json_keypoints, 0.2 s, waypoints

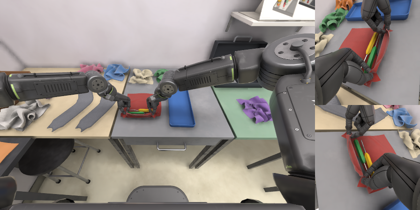R 466 26 826, -34 0 -94, 73 63 -27, 0, tips 13 35 104, 14 47 104, 6 38 53, -8 36 47, -19 35 43. L 470 162 826, -35 1 -94, -71 65 27, 0, tips 12 -35 103, 14 -46 104, 6 -38 53, -8 -36 47, -18 -35 43. Base. Head 0 49. Camera 132 1 1269, 66 0 -75, 0 -100 0
{"right": {"points": [506.9, 26.1, 938.6, 458.3, 20.0, 828.6, 473.0, 32.5, 823.3], "thumb": [12.8, 35.1, 103.6], "index": [13.9, 47.2, 104.5], "middle": [5.7, 38.3, 52.9], "ring": [-8.5, 35.8, 47.4], "little": [-18.7, 34.8, 43.3]}, "left": {"points": [511.6, 161.1, 938.6, 462.6, 168.5, 828.8, 476.8, 155.4, 823.5], "thumb": [11.9, -35.0, 103.2], "index": [13.7, -46.5, 104.4], "middle": [5.7, -38.4, 52.6], "ring": [-8.5, -35.9, 47.3], "little": [-18.1, -35.1, 42.6]}, "base": [0.0, 0.0, 0.000], "head": [0.001, 0.852]}

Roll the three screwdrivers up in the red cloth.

{"right": {"points": [536.4, 24.0, 929.5, 469.4, 18.7, 829.6, 482.7, 31.6, 822.0], "thumb": [14.8, 46.6, 99.3], "index": [15.9, 35.1, 99.4], "middle": [5.7, 38.3, 52.7], "ring": [-8.6, 36.2, 47.6], "little": [-18.4, 34.9, 43.5]}, "left": {"points": [541.2, 161.1, 929.9, 474.3, 168.7, 830.0, 487.2, 155.4, 822.4], "thumb": [13.9, -45.5, 98.9], "index": [15.7, -34.9, 99.4], "middle": [5.7, -38.4, 52.4], "ring": [-8.6, -36.0, 47.6], "little": [-18.5, -35.3, 43.4]}, "base": [-0.2, 0.1, 0.000]}
